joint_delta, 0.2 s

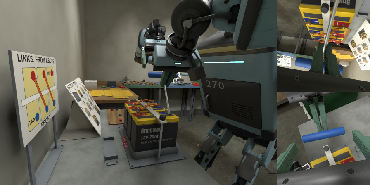R joints 124 43 -76 120 94 -59 12, 468 -33 366, 26 66 -70, 93 -37 0, 110. L joints 127 33 -93 92 136 -66 119, 490 29 309, -26 -65 -71, 93 -36 0, 5. Torso joints 396. Base. Camera 751 364 352, -44 -88 -19, -90 44 5

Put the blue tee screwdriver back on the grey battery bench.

R501503502501504498498500 L500500500500500500500495 B500500500
